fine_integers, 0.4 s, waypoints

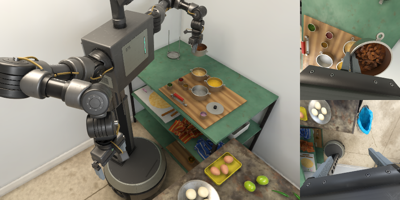R 373 -515 465, 0 0 -100, 0 -100 0, 110. L 212 621 246, 0 -1 -100, 25 97 -1, 4. Base. Camera 722 -780 1163, -40 60 -70, 85 52 -4
37256,-51484,46471,31408,4,-5,11000,21228,62147,24607,-3953,-31161,120,445,0,0,0

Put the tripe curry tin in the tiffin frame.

37239,-51560,46426,31414,6,14,11000,7676,68997,29158,-4925,-30957,-27,0,4,0,-3
